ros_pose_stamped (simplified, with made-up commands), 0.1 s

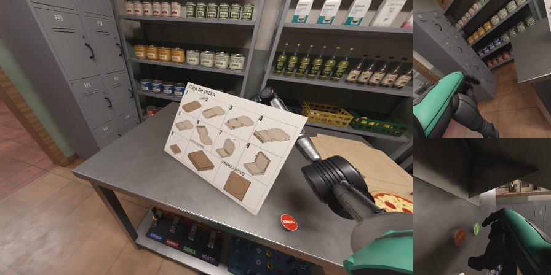R 696 -355 929, 60 -7 -79, 11 99 0, 49, tips 15 3 124, 15 91 126, 6 44 74, -10 41 66, -21 39 60. L 440 436 1089, 33 -10 -94, -91 24 -34, 72, tips 15 12 123, 15 -105 124, 6 -44 75, -10 -40 66, -21 -39 60. Base. Head -20 25. Camera 171 -32 1256, 76 -31 -58, -34 -94 6
right_pose: {position: {x: 0.6958, y: -0.3549, z: 0.9292}, orientation: {x: 0.053, y: 0.946, z: -0.020, w: 0.321}}
right_gripper: {position: 0.0492}
right_thumb: {thumb_x: 0.0153, thumb_y: 0.0030, thumb_z: 0.1245}
right_index: {index_x: 0.0155, index_y: 0.0908, index_z: 0.1258}
right_middle: {middle_x: 0.0061, middle_y: 0.0436, middle_z: 0.0744}
right_ring: {ring_x: -0.0097, ring_y: 0.0405, ring_z: 0.0663}
right_little: {little_x: -0.0214, little_y: 0.0391, little_z: 0.0598}
left_pose: {position: {x: 0.4401, y: 0.4363, z: 1.0888}, orientation: {x: -0.600, y: 0.781, z: -0.142, w: 0.099}}
left_gripper: {position: 0.0718}
left_thumb: {thumb_x: 0.0148, thumb_y: 0.0123, thumb_z: 0.1229}
left_index: {index_x: 0.0153, index_y: -0.1054, index_z: 0.1235}
left_middle: {middle_x: 0.0061, middle_y: -0.0436, middle_z: 0.0747}
left_ring: {ring_x: -0.0098, ring_y: -0.0399, ring_z: 0.0658}
left_little: {little_x: -0.0213, little_y: -0.0387, little_z: 0.0595}
base: {forward: 0.0000, left: 0.0000, turn_left: 0.000}
head: {pan: -0.350, tilt: 0.439}

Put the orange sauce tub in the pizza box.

right_pose: {position: {x: 0.7020, y: -0.3528, z: 0.8998}, orientation: {x: 0.054, y: 0.946, z: -0.020, w: 0.320}}
right_gripper: {position: 0.0441}
right_thumb: {thumb_x: 0.0153, thumb_y: 0.0080, thumb_z: 0.1245}
right_index: {index_x: 0.0155, index_y: 0.0878, index_z: 0.1258}
right_middle: {middle_x: 0.0068, middle_y: 0.0436, middle_z: 0.0746}
right_ring: {ring_x: -0.0097, ring_y: 0.0408, ring_z: 0.0664}
right_little: {little_x: -0.0210, little_y: 0.0384, little_z: 0.0594}
left_pose: {position: {x: 0.4403, y: 0.4364, z: 1.0887}, orientation: {x: -0.600, y: 0.781, z: -0.142, w: 0.099}}
left_gripper: {position: 0.0713}
left_thumb: {thumb_x: 0.0149, thumb_y: 0.0125, thumb_z: 0.1229}
left_middle: {middle_x: 0.0060, middle_y: -0.0435, middle_z: 0.0746}
left_ring: {ring_x: -0.0099, ring_y: -0.0399, ring_z: 0.0660}
left_little: {little_x: -0.0210, little_y: -0.0387, little_z: 0.0595}
base: {forward: -0.0001, left: 0.0000, turn_left: 0.000}
